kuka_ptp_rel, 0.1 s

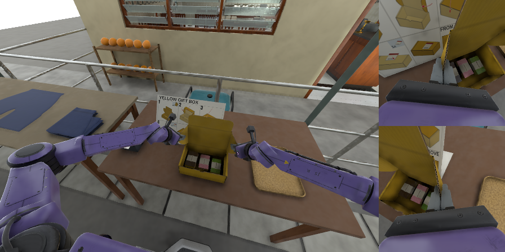R joints 86 52 77 112 34 47 38, 580 -110 174, 62 36 -70, 51 -86 1, 6. L joints 75 60 90 111 43 46 21, 585 161 174, 61 -38 -70, -53 -85 -1, 6. Torso joints 789. Base. Camera 129 18 727, 69 15 -70, 22 -98 0

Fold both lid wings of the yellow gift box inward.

R: PTP_REL {A1 -0.77, A2 -1.39, A3 -0.14, A4 1.12, A5 -6.53, A6 5.11, A7 5.44}
R: GRIP(0.0)
L: PTP_REL {A1 -0.63, A2 -1.07, A3 -0.18, A4 1.48, A5 -7.38, A6 4.37, A7 5.99}
L: GRIP(0.0)
